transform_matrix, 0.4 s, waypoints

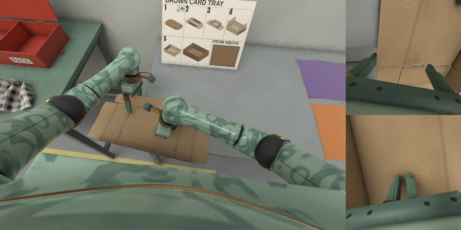R 338 96 797, 1 34 -94, 100 -7 -2, 13. L 458 230 800, -36 3 -93, -93 10 36, 109. Base. Head 7 63. Camera 112 7 1400, 45 5 -89, 12 -99 0
right matrix: 0.075 0.997 0.007 0.338 0.939 -0.073 0.337 0.096 0.337 -0.019 -0.941 0.797; gripper: 0.013
left matrix: -0.109 -0.927 -0.360 0.458 -0.994 0.103 0.034 0.230 0.006 0.361 -0.932 0.800; gripper: 0.109
base: 0.000 0.000 0.000
head: 0.120 1.099

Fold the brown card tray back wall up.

right matrix: 0.081 0.997 0.000 0.337 0.940 -0.076 0.332 0.095 0.331 -0.027 -0.943 0.786
left matrix: -0.108 -0.925 -0.364 0.453 -0.994 0.104 0.033 0.231 0.008 0.366 -0.931 0.820; gripper: 0.108
